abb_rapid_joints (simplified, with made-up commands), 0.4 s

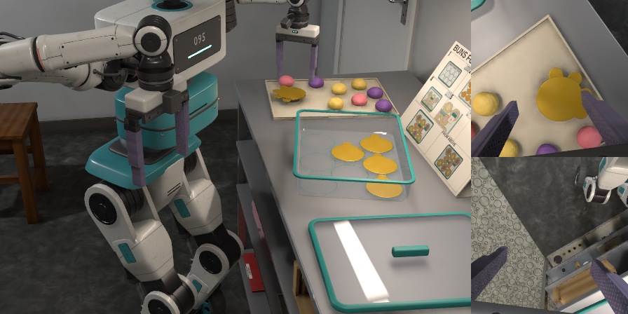R joints 2 109 20 116 -63 100 -148, 324 -392 271, 0 0 -100, 0 100 0, 128. L joints 98 132 -93 129 88 -96 96, 161 518 103, 1 0 -100, -99 -15 -1, 97. Torso joints 336. Base. Camera 1018 -1239 901, -46 74 -49, 85 53 0
T_ROB_R: MoveAbsJ [2.2,109.5,19.5,116.4,-62.6,99.5,-148.2], v10, fine, tool0;
T_ROB_R: g_MoveTo 128.0;
T_ROB_L: MoveAbsJ [98.4,131.5,-93.2,129.1,87.9,-95.5,96.3], v10, fine, tool0;
T_ROB_L: g_MoveTo 97.3;
Set_torso [335.7];
Set_base [0.0,0.0,0.0];

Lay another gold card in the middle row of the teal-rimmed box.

T_ROB_L: MoveAbsJ [97.0,135.3,-99.0,127.0,83.6,-89.6,92.2], v150, fine, tool0;
Set_base [-0.1,0.0,0.0];
